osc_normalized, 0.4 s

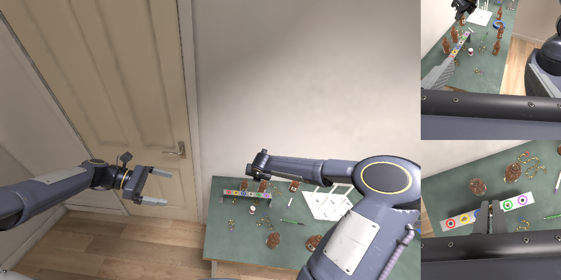R 541 -278 1023, 44 -20 -87, -40 -92 1, 4. L 379 129 1187, 0 -92 -40, -100 -3 7, 110. Base. Camera 61 -6 1608, 82 -5 -57, -6 -100 0

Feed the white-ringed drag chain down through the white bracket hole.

[-0.002, 0.000, -0.140, 0.000, 0.000, 0.000, 1.00, 0.000, 0.000, 0.000, 0.000, 0.000, 0.000, -1.00, 0.000, 0.000, 0.000]
